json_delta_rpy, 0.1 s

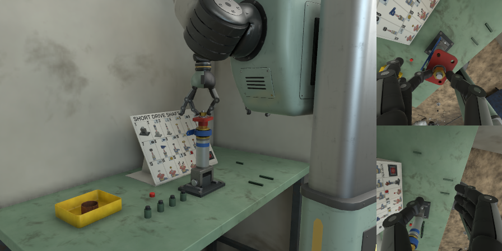R 458 -308 279, 0 0 -100, -85 -53 0, 63, tips 0 -41 144, 23 40 146, 0 40 146, -23 39 147. L 450 -9 299, -2 0 -100, -60 -80 1, 26, tips 0 22 144, 23 -78 145, 0 -21 146, -23 -79 145. Base. Camera -437 635 423, 83 -54 -16, -55 -84 0

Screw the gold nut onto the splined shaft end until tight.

{"right": {"grip": 0.51}, "left": {"rotation": {"roll": 0.5, "pitch": -0.1, "yaw": 11.8}, "grip": 0.22, "index": {"index_x": 0.0, "index_y": -2.1, "index_z": -2.1}, "ring": {"ring_x": 0.0, "ring_y": -4.9, "ring_z": -3.0}}}
